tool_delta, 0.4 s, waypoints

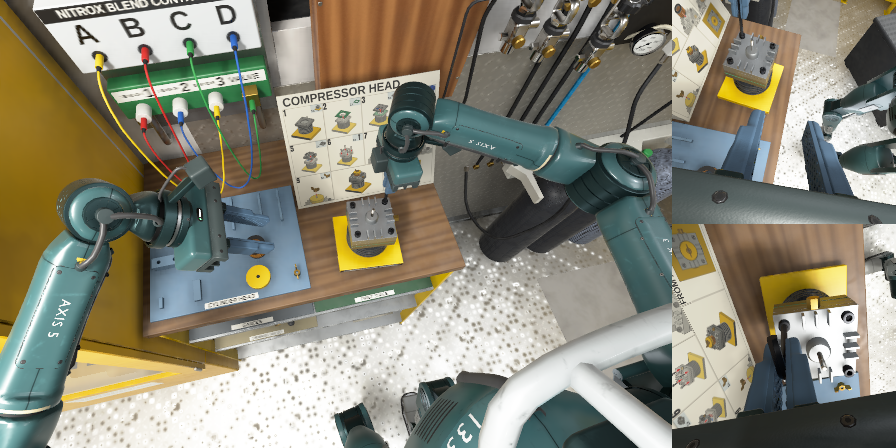R 108 606 368, -2 100 0, 21 0 -98, 5. L -108 480 208, 69 71 17, 24 1 -97, 34. Base. Camera 807, 0 91 42, 100 0 0

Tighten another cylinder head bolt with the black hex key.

R500499494499500431495 L501501499 B500500500
